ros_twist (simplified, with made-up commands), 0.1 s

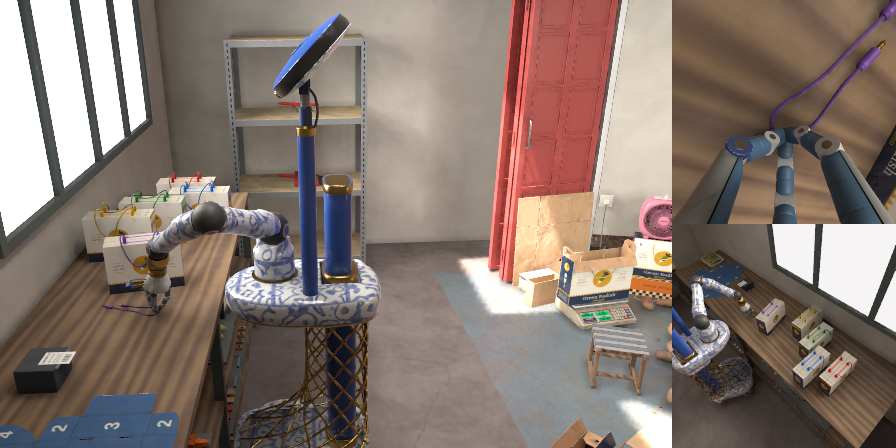R 474 27 21, 17 -17 -97, -6 -98 16, 0, tips 0 -5 146, 6 3 147, -4 4 147. Base. Camera -44 1896 1039, -5 -93 -36, -100 6 -1

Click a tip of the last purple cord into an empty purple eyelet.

twist: {linear: {x: 0.047, y: -0.007, z: 0.140}, angular: {x: 0.15, y: 0.12, z: -0.26}}
gripper: {position: 0.029}
thumb: {thumb_x: 0.000, thumb_y: 0.000, thumb_z: 0.000}
index: {index_x: 0.000, index_y: 0.000, index_z: 0.000}
middle: {middle_x: 0.000, middle_y: 0.000, middle_z: 0.000}
cmd_vel: {linear: {x: 0.000, y: 0.000}, angular: {z: 0.00}}
